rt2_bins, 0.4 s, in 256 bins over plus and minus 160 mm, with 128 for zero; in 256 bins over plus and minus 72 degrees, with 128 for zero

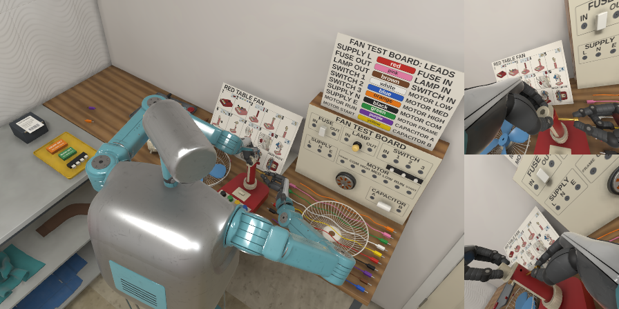R 496 -126 158, 27 96 1, 96 -26 -9, 0, tips 16 35 124, 16 56 126, 6 45 63. L 497 -58 216, 11 -32 -94, -95 -31 0, 20, tips 16 -29 124, 21 -62 125, 4 -65 125. Base. Camera -474 -411 1281, 64 29 -71, 43 -90 2

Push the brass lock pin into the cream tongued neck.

0 130 132 128 128 128 128 255 128 128 128 128 128 128 128 128 128 128 128 128 128 128 128 243 127 128 129 128 128 128 128 128 128 128 128 128
